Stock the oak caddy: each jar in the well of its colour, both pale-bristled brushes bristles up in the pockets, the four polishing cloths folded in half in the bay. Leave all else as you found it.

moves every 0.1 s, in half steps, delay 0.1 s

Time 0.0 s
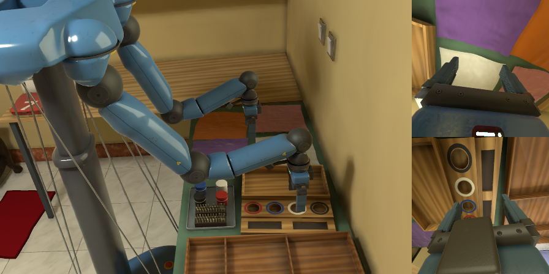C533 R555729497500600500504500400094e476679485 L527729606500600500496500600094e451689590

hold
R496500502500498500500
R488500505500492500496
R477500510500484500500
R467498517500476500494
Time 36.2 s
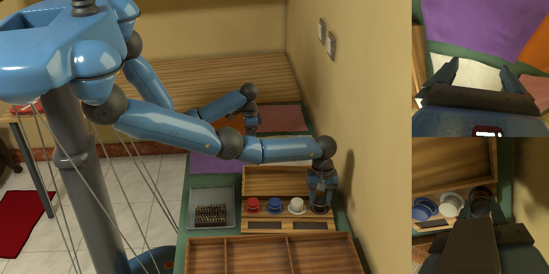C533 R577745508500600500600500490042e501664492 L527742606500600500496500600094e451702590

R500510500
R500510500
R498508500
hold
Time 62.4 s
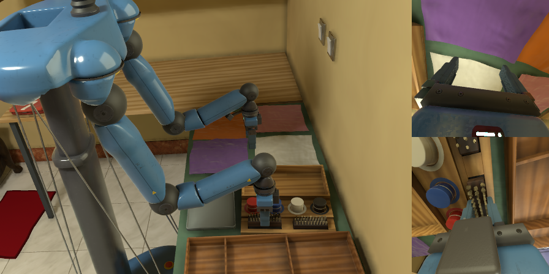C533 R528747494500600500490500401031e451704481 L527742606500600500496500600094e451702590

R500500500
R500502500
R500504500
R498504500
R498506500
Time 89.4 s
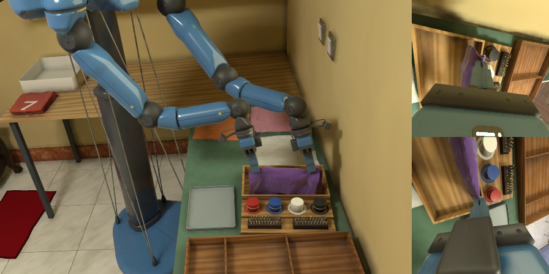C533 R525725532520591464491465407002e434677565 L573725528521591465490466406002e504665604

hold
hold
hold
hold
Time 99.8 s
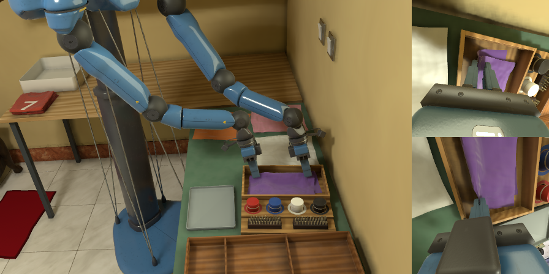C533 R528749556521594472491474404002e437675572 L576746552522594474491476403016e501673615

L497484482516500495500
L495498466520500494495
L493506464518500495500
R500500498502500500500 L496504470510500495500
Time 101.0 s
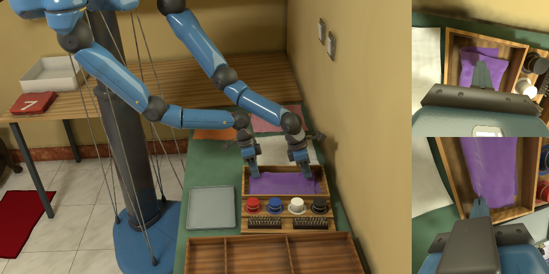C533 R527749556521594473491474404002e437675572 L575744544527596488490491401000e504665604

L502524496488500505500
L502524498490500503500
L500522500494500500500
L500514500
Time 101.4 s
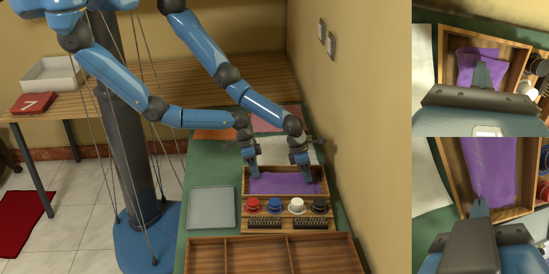C533 R528749556521594473491474404002e437675572 L575750543524595481490483402000e507663604

L498508500
L500504500
L500502500
L500500500
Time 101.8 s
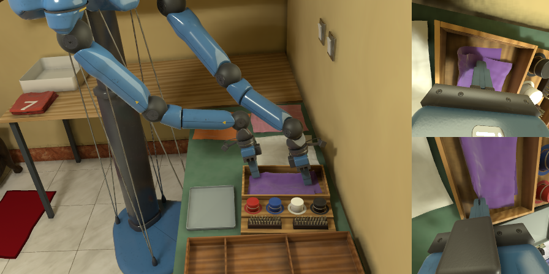C533 R527749556521594473491474404002e437675572 L575752543524595481490483402000e508662603

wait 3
L500502502
L500502506500498500500
L501502510500496500500
L501502512498494502500
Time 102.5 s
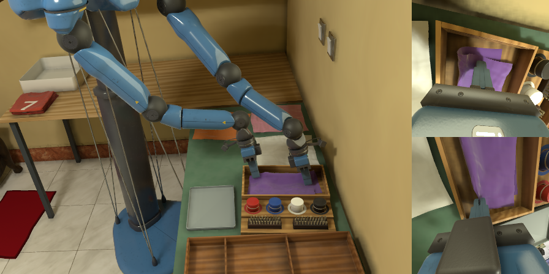C533 R527749556521594473491474404002e437675572 L575752544525595481491483402000e507663604

L503502512498494502500
L503502514498494500500
L501502514500494500500
L501502508
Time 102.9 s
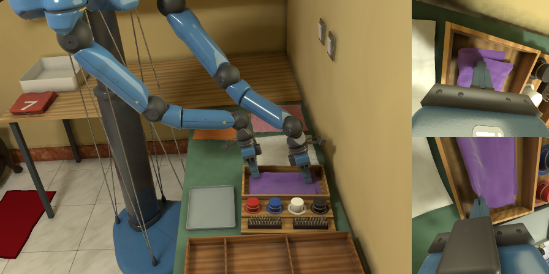C533 R527749556521594473491474404002e437675572 L576752546525595481496481402000e506665607

hold
hold
L500502506498496500500
L501502512498494500500
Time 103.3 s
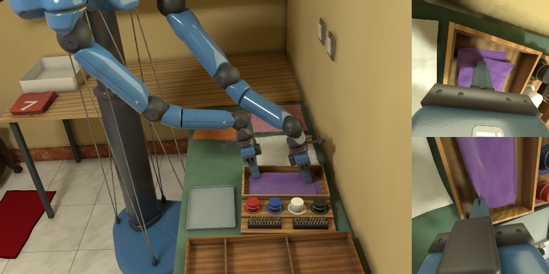C533 R527749556521594473491474404002e437675572 L576752547525595481499481402000e506666607

L503502514498494500500
L503502512498494500500
L503502512500494500500
L503502512500494500500
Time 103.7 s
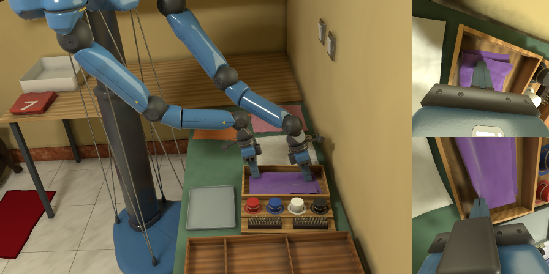C533 R527749556521594473491474404002e437675572 L576752549526595481502480402000e505668609

L501502508
L500502506500498500500
L500502504
hold
R500500500500500500514
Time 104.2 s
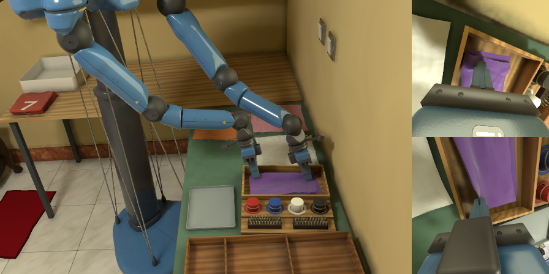C533 R527749556521594473491474404002e437675572 L577752550526595481504479402000e504669610

hold
hold
hold
hold
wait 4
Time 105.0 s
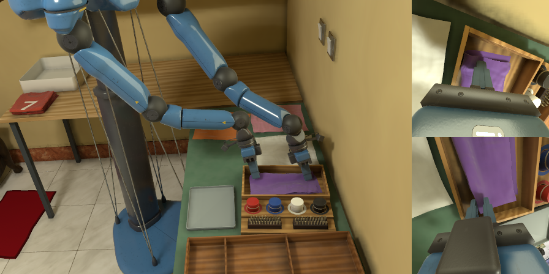C533 R527749556521594473491474404016e437675572 L577752550526595481504479402000e504669610

hold
R500490502 L500492502500502500500
R500480504 L498480502
R500464506 L496462500500506498500
R499452506 L494446500498508498500
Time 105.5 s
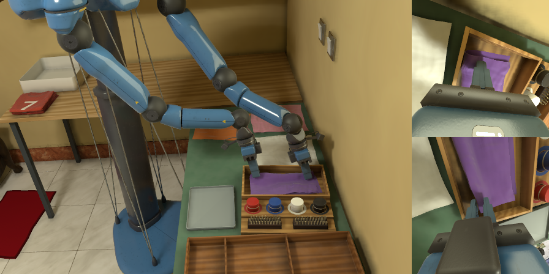C533 R528745556521594473491474404016e436676572 L576748551526595480502479402000e502672612

R498444504504500500500 L492436503498510500500
R494446504506500500509 L491436507500510502515
R488466505506492501500 L483456517502502504500
R479486508506484503519 L476478530504492506532
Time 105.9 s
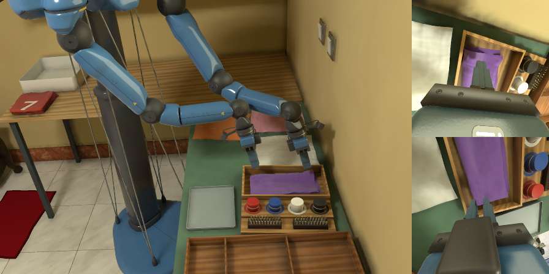C533 R527735558522594476491477403016e433678572 L574736552524595478496478402000e498676616

R467494513506482505500 L470490547504486506500
R457496516504480506512 L463494561504484506532
R455498518504480506500 L457496564504484506500
R455500518504480506500 L457498560505484508500
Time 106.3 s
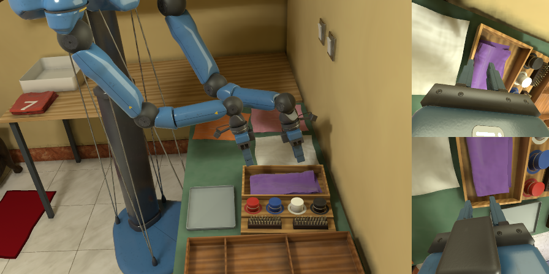C533 R519734560521596483507481402042e426682571 L567734563522596484507482402042e491682624

R457500516505482508500 L456500554505484508500
R459502513505482508500 L456502548505482508500
R459504515505482508500 L454504546505482508500
R457504516505484508500 L451504544505482508500
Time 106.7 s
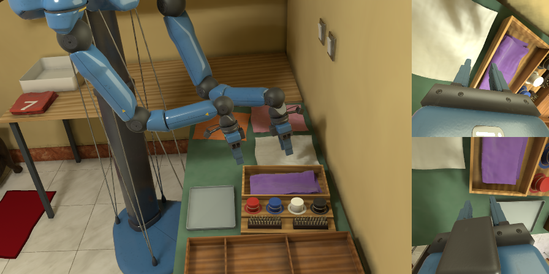C533 R509734564518598490523486404042e419685571 L556734576518598490523486404042e483687630

R459502515505484508500 L449504544505482508500
R459502517505482508500 L449504544507484507500
R461504517505482508500 L450504546507484507500
R463506519505482508500 L452504546505482508500
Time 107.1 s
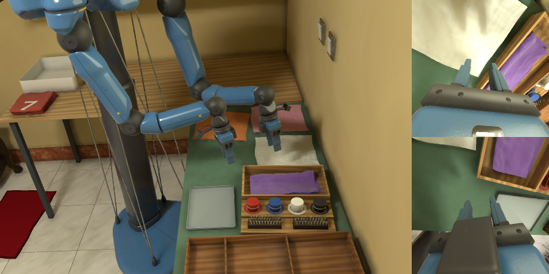C533 R501735567514599495535490407042e413688572 L546735584514599495534491406042e475690637

R465504519503484508500 L454506546503482510500
R466506521501484508500 L454506546501484508500
R468508521501482508500 L454508546501484508500
R470510521501482508500 L456510548503482508500
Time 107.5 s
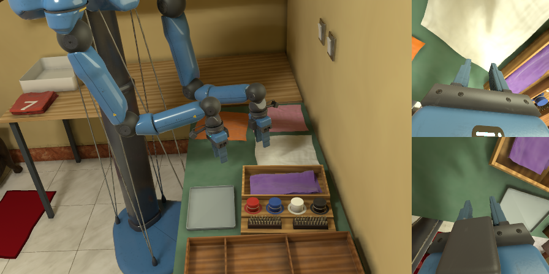C533 R493736572509600498547494412042e408689572 L536736594509600498547494412042e466692643

R470512523501484508500 L458512548503482508500
R472512524501484508500 L456512548501484508500
R474514524501484508500 L458514546500484506500
R478514522500486506500 L461514543500486506500
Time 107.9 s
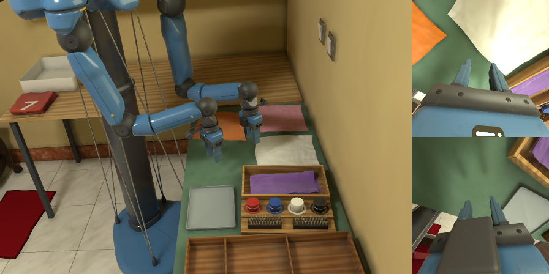C533 R487739577503600499558497419042e405690573 L526739605503600500558498419042e458693650

R483510517502490504500 L471510533500490506500
R489506511502492502500 L484506521502492504500
R495502506500496502500 L493504509
R500500502
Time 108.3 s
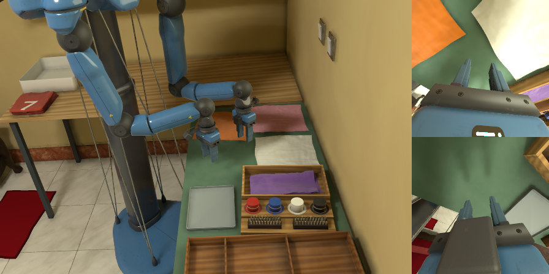C533 R483741580500600500564500423042e404690574 L521741611500600501564500423042e453692653

hold
hold
hold
B500500506
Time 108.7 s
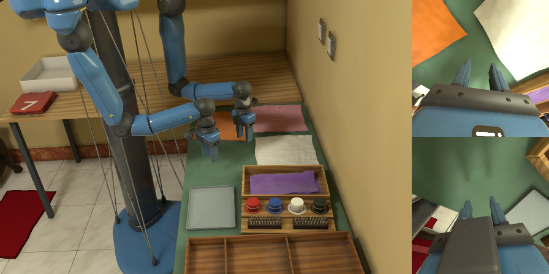C533 R483741580500600500564500423042e404690574 L521741611500600501564501423042e453692653

B500500517
R500500500 B500500530
B500500542
B500500552
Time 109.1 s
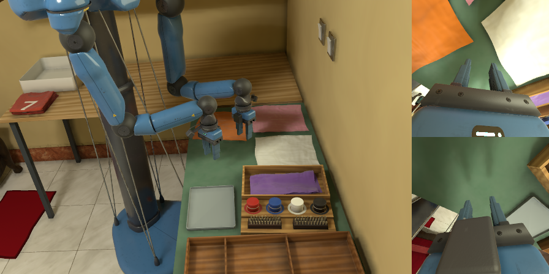C533 R488741588500600500572500430042e408690574 L522741623500600501572501430042e451692656

B500500560
B500500566
B500500572
B500500575
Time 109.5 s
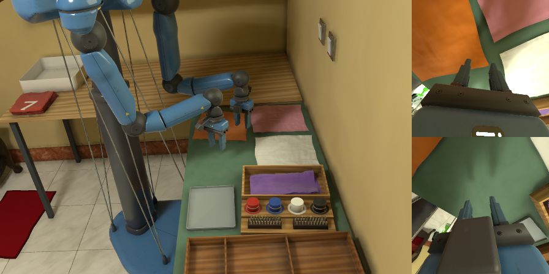C533 R493741606500600500585500447042e419690575 L519741647500600501585501447042e444692665

B500500576
B500500574
B500500571
B500500566
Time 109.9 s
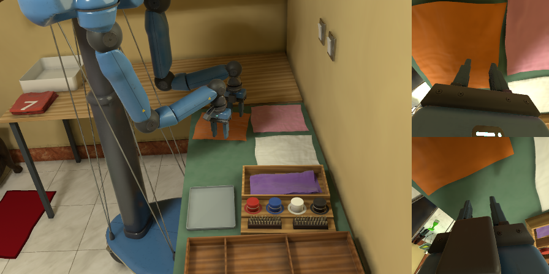C533 R495741624500600500594500465042e430690579 L513741669499600501593501464042e434692672

B500500559
B500500550
B500500540
B500500529
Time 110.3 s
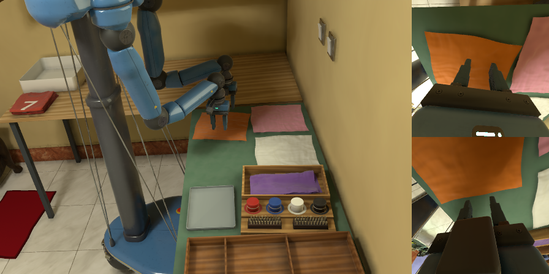C533 R494741638500600500598500480042e436690584 L504741686499600500598501480042e426692676

B500500516
hold
hold
R500504498 L500504498 B500500500
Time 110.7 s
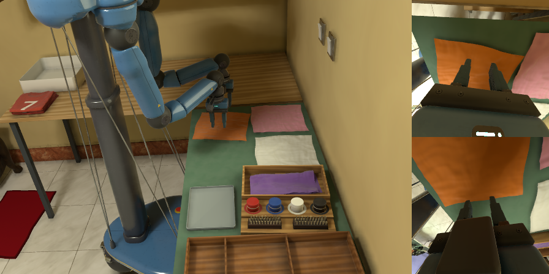C533 R494741640500600500598500483042e438690585 L503741688499600501598501482042e424692677

R500510500 L498510500
R500518500500498500500 L496518500500498500500
R498526498 L496526500
R498534498500498500500 L496532498500498500500
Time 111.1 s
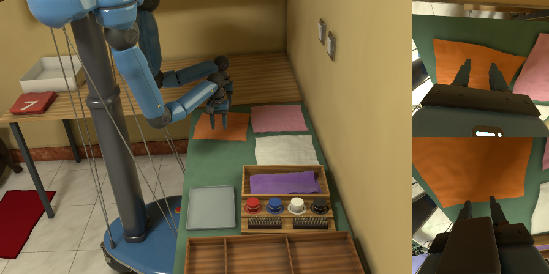C533 R494746640500600500599500484042e437690584 L502746688499600501599501484042e423692676

R500538498 L496536498
R500534500 L500536500
R500530500 L500532500
R500522500 L500522500
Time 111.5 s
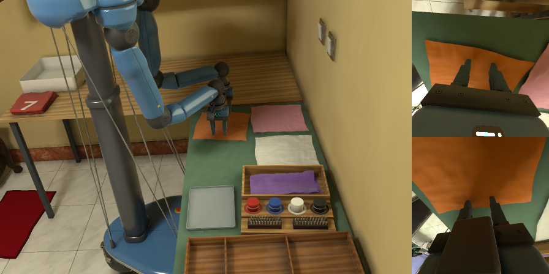C533 R494752640500600500599500484042e437690584 L502753688499600501599501484042e423692676

R500514500 L500514500
R500510500 L500508500
R500508500 L500508500
R500506500 L500508500
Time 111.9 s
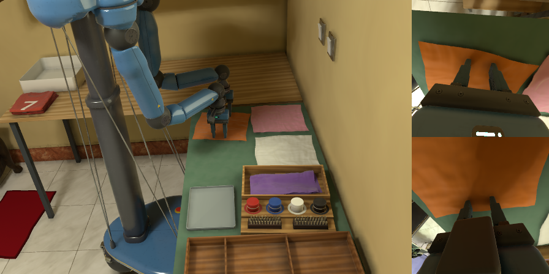C533 R494755640500600500599500484042e437690584 L501755688499600501599501484042e423692676

R500504500 L500504500
L500504500
hold
R500504500
hold
R500504500500500500493 L500504500500500500494
hold
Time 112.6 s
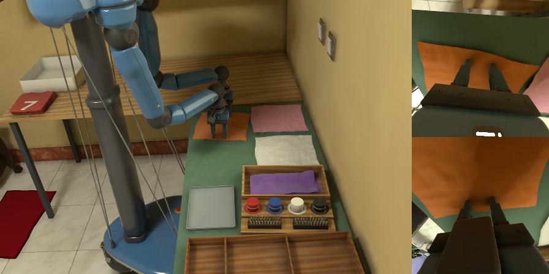C533 R494755640500600500599500484042e437690584 L502755688500600501599500484042e423692676

hold
hold
hold
hold
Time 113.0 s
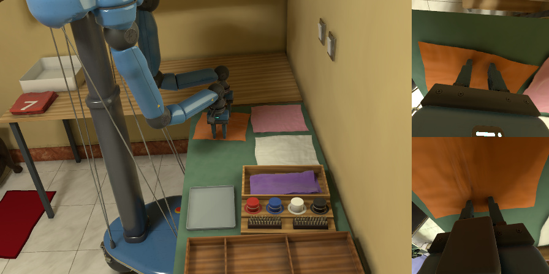C533 R494755640500600500599500484036e437690584 L502756688500600501599500484037e423692676

R500504500500500500496 L498504500500500502495
hold
hold
R500502500500500500495 L498504500500500500496
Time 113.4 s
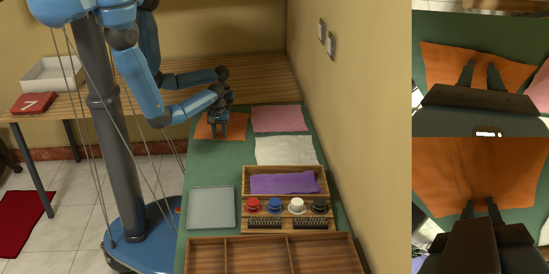C533 R494755640500600500599500484033e437690584 L502755688500600501599500484032e423692676

hold
hold
R500502500500500500495 L498504500500500502494
hold
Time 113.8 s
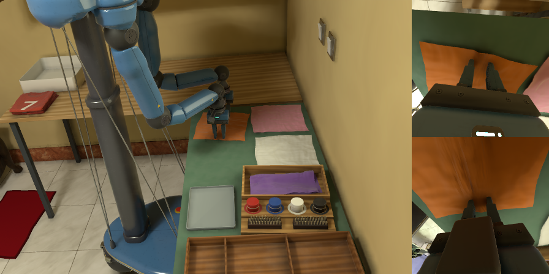C533 R494755640500600500599500484024e437690584 L502755688500600501599500484024e423692676

hold
R500502500500500500496 L498504500500500502496
hold
hold
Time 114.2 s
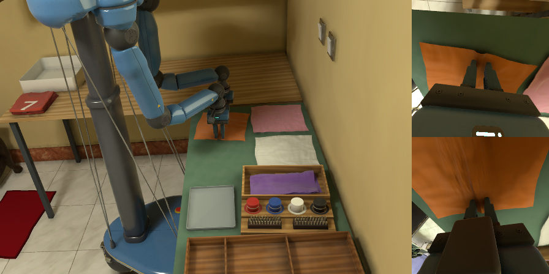C533 R494755640500600500599500484020e437690584 L502755688500600501599500484020e423692676

R500502500500500500495 L498504500500500500495
hold
hold
R500502500500500500495 L496504500498500502495
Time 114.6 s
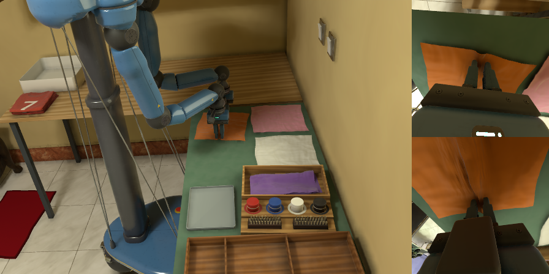C533 R494755640500600500599500484016e437690584 L502755688500600501599500484016e423692676

hold
L498504500
R500502500500500500497 L498504500500500502497
L498504500500500502497
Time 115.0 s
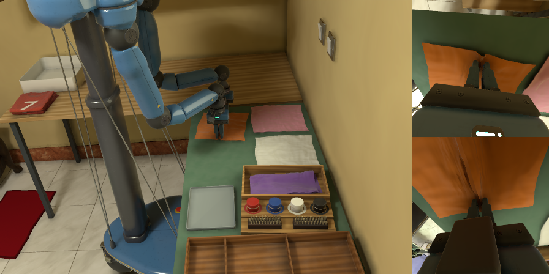C533 R494755640500600500599500484007e437690584 L502755688500600500599500484009e423692676

hold
R500502500500500500497 L498504500500500500497
hold
R500502498500500500504 L498504500500500502504
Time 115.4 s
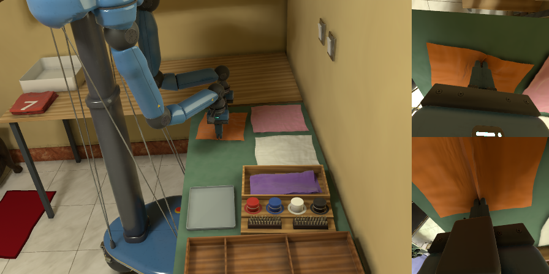C533 R494755640500600500599500484003e437690584 L502755688500600501599500484003e423692676

R502502498500500500495 L498504500500500502495
hold
R500502500
R500502500
